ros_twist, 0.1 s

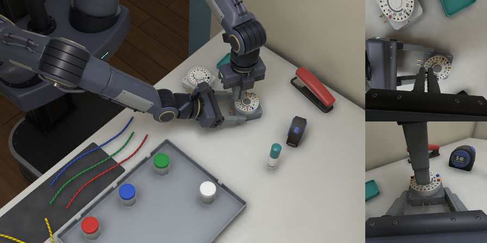R 623 138 823, 54 76 -36, 81 -58 0, 74. L 622 139 877, 0 0 -100, 53 85 -1, 5. Camera 1037 -607 1966, -36 44 -82, 77 63 0

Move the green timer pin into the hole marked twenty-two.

right_twist: {linear: {x: 0.000, y: 0.000, z: 0.000}, angular: {x: 0.00, y: 0.00, z: 0.00}}
right_gripper: {position: 0.064}
left_twist: {linear: {x: 0.034, y: -0.012, z: -0.002}, angular: {x: 0.04, y: -0.02, z: 1.24}}
left_gripper: {position: 0.000}
